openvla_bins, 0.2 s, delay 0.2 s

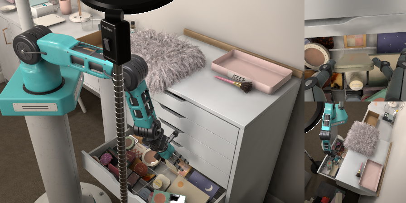R 83 246 1441, 35 49 80, 71 41 -57, 63, tips 0 -42 122, 19 79 115, 0 36 123, -19 77 116. Camera 1193, 0 -82 -58

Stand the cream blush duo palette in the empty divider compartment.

128 137 136 128 128 128 115 128 128 128 128 128 128 128 128 128 128 128 128
